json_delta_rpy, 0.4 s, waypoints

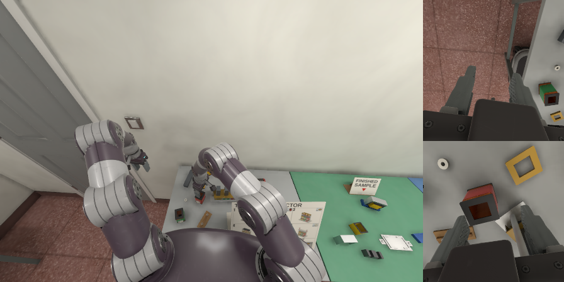R 403 89 101, 1 0 -100, 90 -43 1, 76. L 444 422 230, 0 0 -100, -9 -100 0, 50. Base. Camera 24 8 904, 70 4 -71, 6 -100 0

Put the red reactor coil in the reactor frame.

{"right": {"position": {"x": -17.3, "y": 10.5, "z": 0.4}, "rotation": {"roll": 0.1, "pitch": 0.4, "yaw": 5.5}}, "left": {"position": {"x": 0.1, "y": -0.1, "z": 0.0}}, "base": {"forward": -0.1, "left": 0.0, "turn_left": 0.0}}
